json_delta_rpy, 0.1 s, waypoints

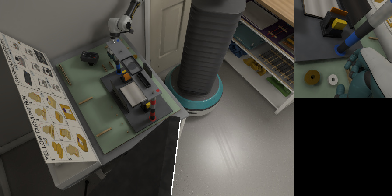R 397 -564 850, 0 0 -100, 100 7 0, 22, tips 16 21 107, 17 73 107, 6 44 74, -10 40 66, -22 39 59. Base. Camera 1307 -155 1948, -51 -12 -85, -22 98 -1

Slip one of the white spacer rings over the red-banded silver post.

{"arm": {"position": {"x": -2.2, "y": 2.6, "z": -6.6}, "rotation": {"roll": 0.0, "pitch": 0.0, "yaw": 0.3}, "thumb": {"thumb_x": 0.0, "thumb_y": -0.2, "thumb_z": 0.1}, "index": {"index_x": -0.5, "index_y": 0.1, "index_z": 0.0}, "middle": {"middle_x": 0.0, "middle_y": 0.0, "middle_z": 0.6}, "ring": {"ring_x": -0.2, "ring_y": 0.0, "ring_z": -0.1}, "little": {"little_x": 0.5, "little_y": 0.0, "little_z": -0.7}}, "base": {"forward": 0.1, "left": -0.3, "turn_left": 0.0}}
